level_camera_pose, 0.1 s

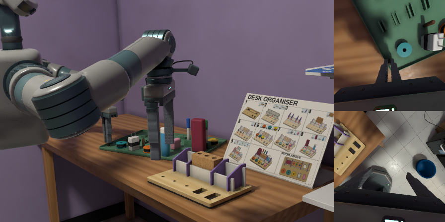R -22 297 1011, 0 100 0, -24 0 -97, 128. L -303 514 1899, 0 100 0, 64 0 -77, 10. Base. Camera 1269, -1 20 98, 100 4 0
R494574503500600500476500403128 L424628725500600500564500423010 B500500500

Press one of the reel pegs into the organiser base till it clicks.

L425627725500600500564500423000
